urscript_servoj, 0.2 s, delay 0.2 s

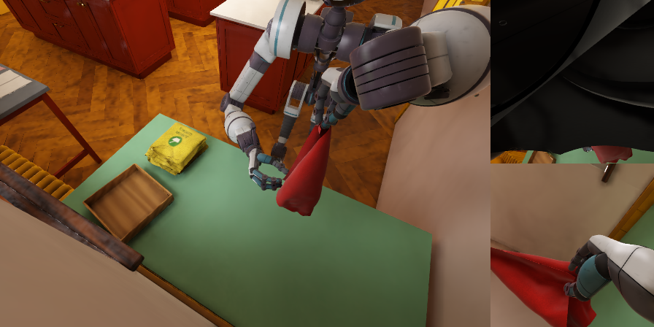R joints 32 27 -23 119 46 -16 84, 676 -10 271, 22 96 18, 97 -23 1, 32, tips 21 32 153, 30 84 154, 6 85 154. L joints 144 19 -109 60 160 -115 -105, 686 59 587, -8 -4 -100, 91 41 -9, 0, tips 19 -47 154, 31 -60 154, 6 -61 155. Torso joints 487. Base. Camera 1140 15 974, -54 -19 -82, -36 93 2
servoj([0.5664, 0.4759, -0.4083, 2.0807, 0.7945, -0.2848, 1.4626]) # right
rq_move(187) # right
set_thumb([0.021, 0.032, 0.153]) # right
set_index([0.030, 0.084, 0.154]) # right
set_middle([0.006, 0.085, 0.154]) # right
servoj([2.5168, 0.3344, -1.8984, 1.0407, 2.8010, -2.0098, -1.8398]) # left
rq_move(255) # left
set_thumb([0.019, -0.047, 0.154]) # left
set_index([0.031, -0.060, 0.154]) # left
set_middle([0.006, -0.061, 0.155]) # left
set_torso([0.487])
set_base([0.000, 0.000, 0.0000])

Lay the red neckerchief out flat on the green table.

servoj([0.5686, 0.4347, -0.4083, 2.0794, 0.7654, -0.3098, 1.4591]) # right
rq_move(186) # right
set_thumb([0.022, 0.032, 0.153]) # right
rq_move(254) # left
set_thumb([0.023, -0.070, 0.146]) # left
set_index([0.029, -0.049, 0.150]) # left
set_middle([0.007, -0.054, 0.151]) # left
set_base([0.000, 0.000, 0.0002])
